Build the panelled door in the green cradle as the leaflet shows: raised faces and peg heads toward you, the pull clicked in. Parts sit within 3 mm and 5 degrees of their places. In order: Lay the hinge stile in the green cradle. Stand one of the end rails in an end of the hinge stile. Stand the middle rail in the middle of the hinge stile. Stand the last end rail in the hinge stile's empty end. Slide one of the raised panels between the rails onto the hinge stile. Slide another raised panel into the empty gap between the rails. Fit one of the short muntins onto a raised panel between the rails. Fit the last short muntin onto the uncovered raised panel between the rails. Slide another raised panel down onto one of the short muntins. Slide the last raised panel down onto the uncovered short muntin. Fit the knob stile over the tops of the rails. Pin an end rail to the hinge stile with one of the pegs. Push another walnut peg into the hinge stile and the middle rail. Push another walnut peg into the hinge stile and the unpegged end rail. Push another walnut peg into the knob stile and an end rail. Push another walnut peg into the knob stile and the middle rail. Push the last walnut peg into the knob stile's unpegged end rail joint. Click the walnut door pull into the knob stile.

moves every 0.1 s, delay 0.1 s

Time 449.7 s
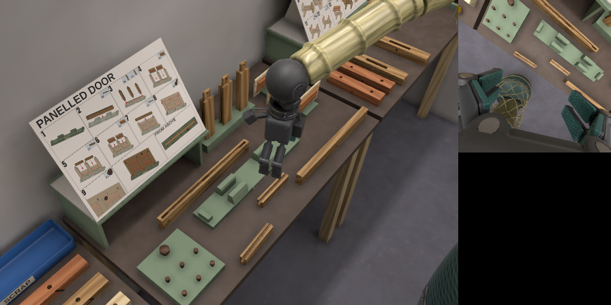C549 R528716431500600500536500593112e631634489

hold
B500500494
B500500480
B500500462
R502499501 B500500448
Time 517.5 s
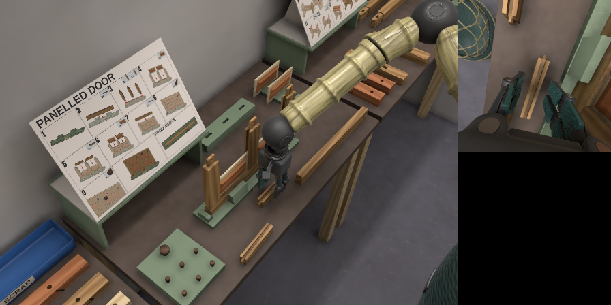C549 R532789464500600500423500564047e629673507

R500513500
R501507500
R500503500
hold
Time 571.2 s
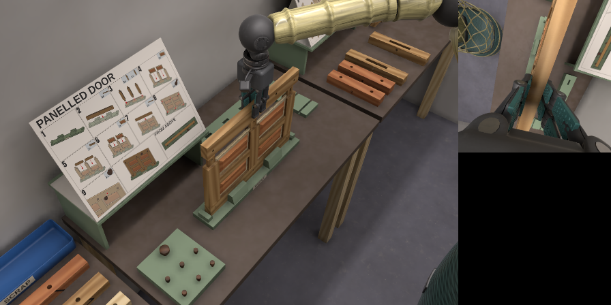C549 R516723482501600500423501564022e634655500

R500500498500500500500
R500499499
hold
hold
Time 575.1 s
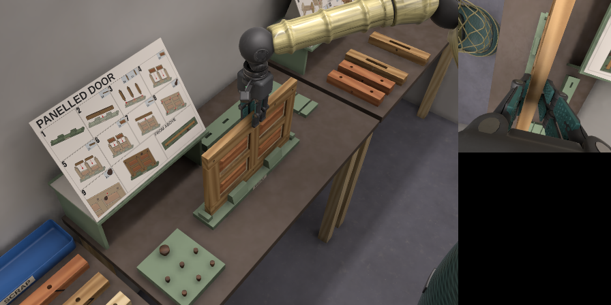C549 R516730482500600500423500564026e634657501

R499464474508492499500e495478483
R497483460512488498500e487476478
R497506449514485498500e480478475
R497522445516483498500e475481473
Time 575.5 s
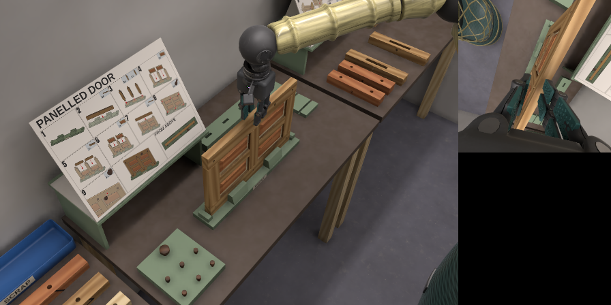C549 R515721465501599516413493549026e629646491

R497524446516483499500e471482470
R496525446516482499500e467484466
R493526446516482498500e462486462
R488527447517482498500e456488456
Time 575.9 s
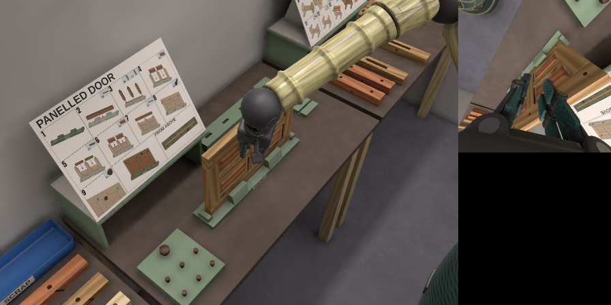C549 R513732442495592539403486521026e615639476

R484528449517481498500e453491451
R479528452518480498500e452496448
R475528455518480499500e451501445
R471529457518480499500e452506442
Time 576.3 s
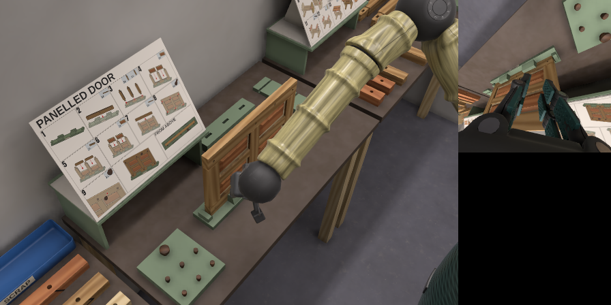C549 R506743424485580558401487492026e599636459

R469530459518480498500e454511441
R470535462517481498500e456517444
R473541467515483499500e459523449
R480547477511487500500e464528460
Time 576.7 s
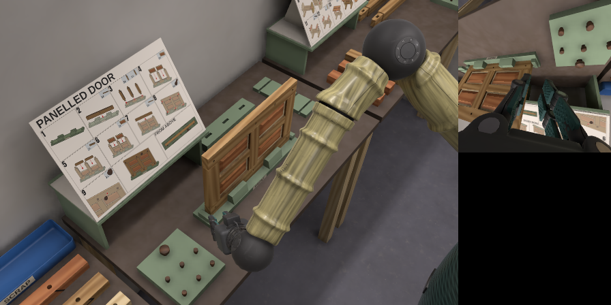C549 R492760405467562571409497460026e574644429

R487550485507492500500e469531473
R494542493503496500500e476532493
R498530499e484530513
R500516502500499501500e491521516
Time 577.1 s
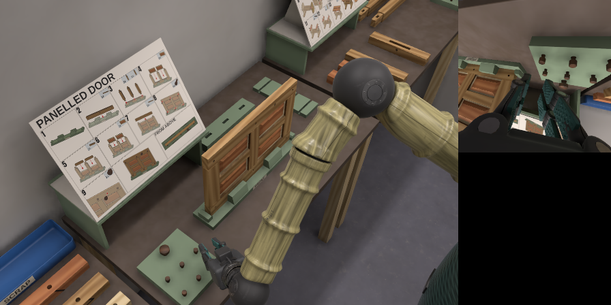C549 R488778400462558572412501453026e563658424

R500507501
hold
R500500499
hold
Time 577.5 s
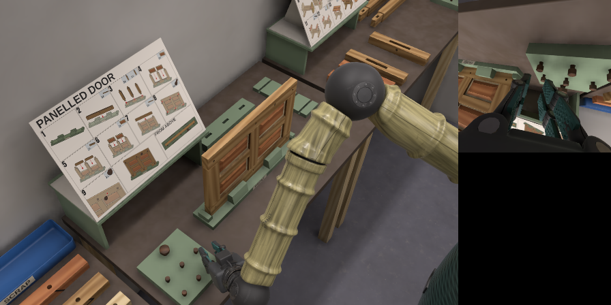C549 R488780400461557572412500452026e562660425

hold
hold
R500500500
hold
R500500501
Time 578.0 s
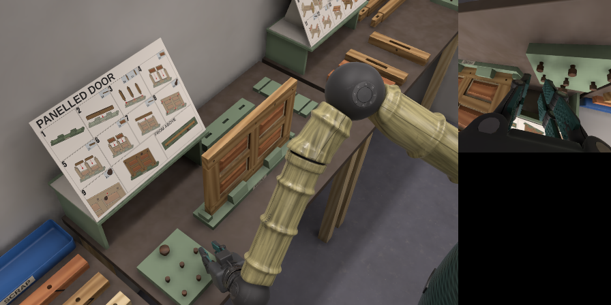C549 R488780400461557572412500452026e562660426

R500501501
hold
hold
hold
R501505500e498507506
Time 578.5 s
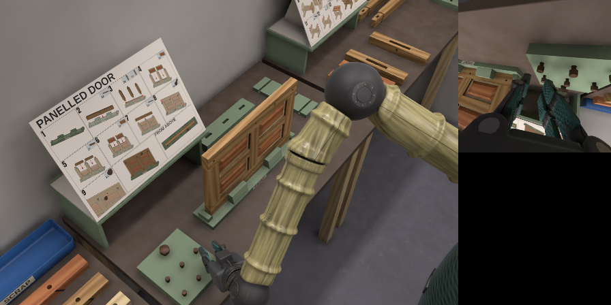C549 R488781401461557572412500452026e562660426

R501510500e495515511
R500511500e494518512
R500507500e496514511
R501504500
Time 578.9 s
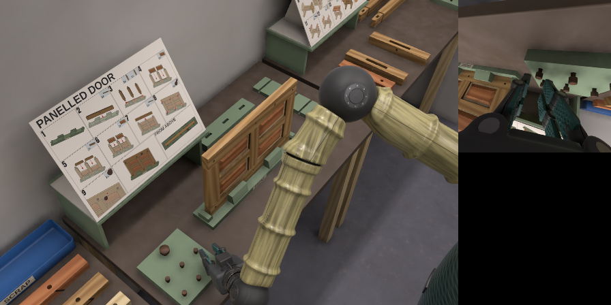C549 R488784401461557572412500452026e560667430

R501502501
R500502500
hold
hold
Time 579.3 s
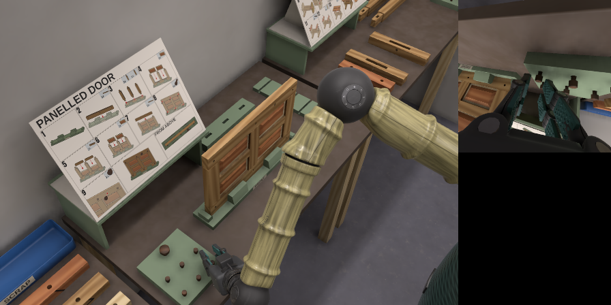C549 R488785401461557572412500452026e559667431

hold
hold
R500500500500501500474
hold
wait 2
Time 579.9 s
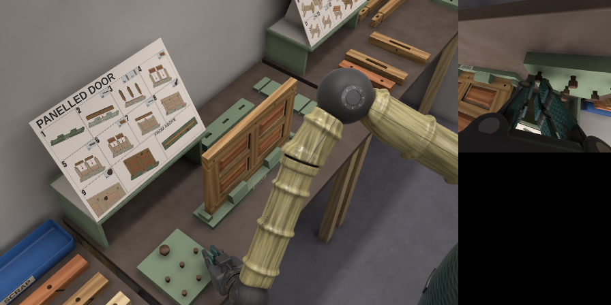C549 R488785401461557572412500453012e559667430

R500498500
R500490500
R501482500e508488505
R501477500499500501500e509487507
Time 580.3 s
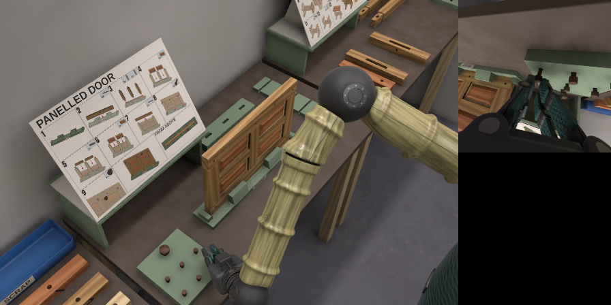C549 R489781401461557572412500453012e561665431

R501478501498502502500e509487507
R504482504495508506500e508491510
R508488507491515512500e508497516
R511496509486522518500e507504523
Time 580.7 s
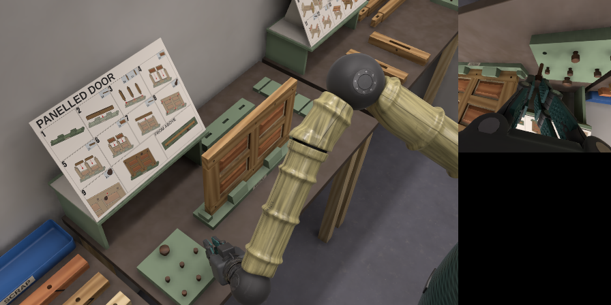C549 R490774402463559572409491460012e564661434

R513503511482527521500e506511529
R514508512481530523500e507513532
R515510512481530523500e508515533
R514510512480530523500e510516535
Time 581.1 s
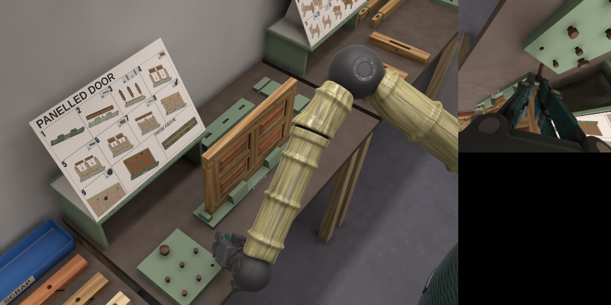C549 R496776407471567568410456506012e567665446

R513511513480530524500e513516538
R511511515480530524500e515518539
R509511516480530524500e517519539
R508511517480530523500e519520539
